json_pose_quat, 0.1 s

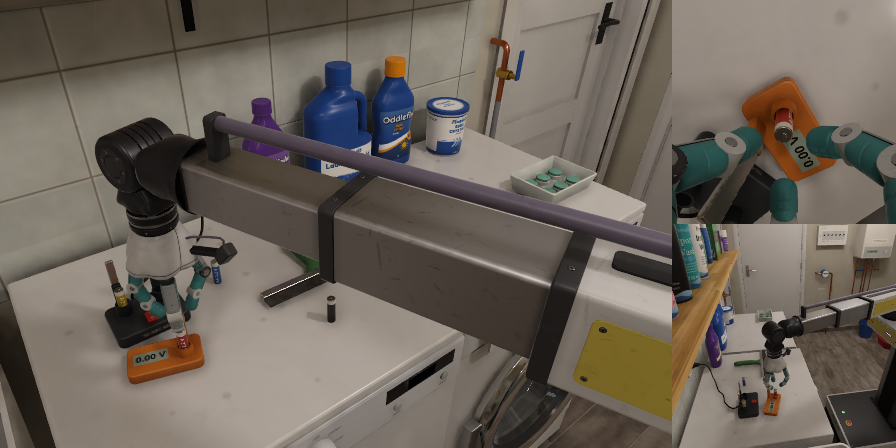R 759 283 103, 1 0 -100, -23 97 0, 32, tips 0 -24 146, 21 12 146, -21 12 146. Camera 185 419 613, 67 -49 -55, -59 -81 0
{"arm": {"position": [0.759, 0.283, 0.103], "rotation": [0.004, -0.118, 0.993, -0.001], "gripper": 0.032, "thumb": [0.000, -0.024, 0.146], "index": [0.021, 0.012, 0.146], "middle": [-0.021, 0.012, 0.146]}}

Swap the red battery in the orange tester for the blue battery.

{"arm": {"rotation": [0.003, -0.118, 0.993, -0.001], "gripper": 0.030, "thumb": [0.000, -0.023, 0.147], "index": [0.021, 0.011, 0.147], "middle": [-0.020, 0.011, 0.146]}}
